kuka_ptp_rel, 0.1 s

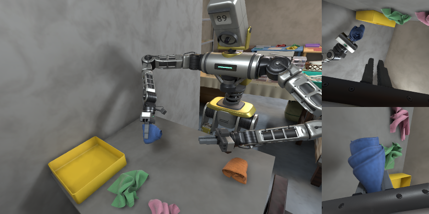R joints 98 51 -124 102 63 -26 -51, 543 -195 138, 54 33 -77, 66 40 63, 20. L joints 39 54 -83 114 90 26 138, 440 59 173, 67 -74 3, 74 67 3, 10. Torso joints 445. Base. Camera 943 330 637, -63 -63 -45, -68 73 -8

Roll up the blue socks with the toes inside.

R: PTP_REL {A1 -0.03, A2 0.81, A3 -0.56, A4 -0.82, A5 0.78, A6 0.38, A7 -1.42}
R: GRIP(16.3)
